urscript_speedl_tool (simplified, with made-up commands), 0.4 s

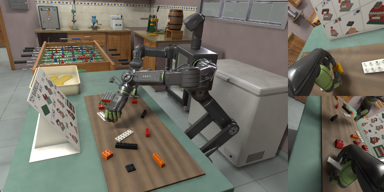R -44 572 1226, -1 100 -1, -16 -2 -99, 13, tips 18 27 107, 17 67 108, 7 44 74, -10 41 66, -22 39 59. L -130 532 857, 0 100 1, 56 -1 83, 8, tips 17 -30 107, 18 -62 108, 6 -45 63, -11 -43 56, -22 -42 51. Base. Camera 581, 2 42 91, 100 -4 0

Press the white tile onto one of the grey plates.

right: speedl(in_tool([-0.001, 0.004, -0.012, 0.00, 0.00, 0.00]), a=5)
right: rq_move(219)
right: set_thumb([0.000, 0.000, 0.000])
right: set_index([0.000, 0.000, 0.000])
right: set_middle([0.000, 0.000, 0.000])
right: set_ring([0.000, 0.000, 0.000])
right: set_little([0.000, 0.000, 0.000])
left: speedl(in_tool([0.000, 0.000, 0.000, 0.00, 0.00, 0.00]), a=5)
left: rq_move(255)
left: set_thumb([0.000, 0.000, 0.000])
left: set_index([0.000, 0.000, 0.000])
left: set_middle([0.000, 0.000, 0.000])
left: set_ring([0.000, 0.000, 0.000])
left: set_little([0.000, 0.000, 0.000])
set_base([0.000, 0.000, 0.000])
